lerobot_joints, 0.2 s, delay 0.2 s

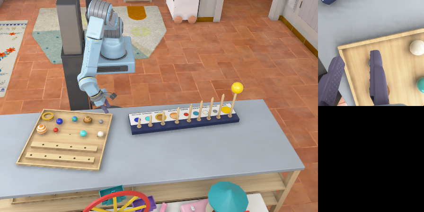R joints 98 49 -12 115 54 44 14, 0 -455 109, 41 -10 -91, -23 -97 1, 36. Torso joints 511. Camera 27 -1695 1199, 15 75 -65, 99 -15 5
{"j1.pos": 98.2, "j2.pos": 48.9, "j3.pos": -12.5, "j4.pos": 115.2, "j5.pos": 54.2, "j6.pos": 44.4, "j7.pos": 14.4, "grip.pos": 51, "t1.pos": 511.1}

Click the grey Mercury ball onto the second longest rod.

{"j1.pos": 104.4, "j2.pos": 54.3, "j3.pos": -11.9, "j4.pos": 111.0, "j5.pos": 51.8, "j6.pos": 44.6, "j7.pos": 9.8, "grip.pos": 51, "t1.pos": 512.1}
